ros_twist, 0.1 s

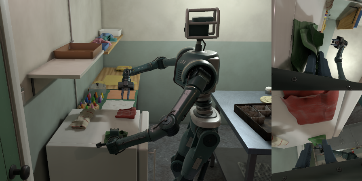R 487 -174 128, -1 77 -64, -100 0 0, 28. L 503 214 45, 9 -98 -18, 2 -18 98, 7. Base. Camera 291 1581 773, 6 -95 -32, -100 -7 0

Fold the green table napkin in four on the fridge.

right_twist: {linear: {x: 0.000, y: 0.000, z: 0.000}, angular: {x: 0.00, y: 0.00, z: 0.00}}
right_gripper: {position: 0.028}
left_twist: {linear: {x: -0.004, y: 0.006, z: 0.026}, angular: {x: 0.00, y: 0.00, z: 0.00}}
left_gripper: {position: 0.019}
cmd_vel: {linear: {x: 0.000, y: 0.000}, angular: {z: 0.00}}
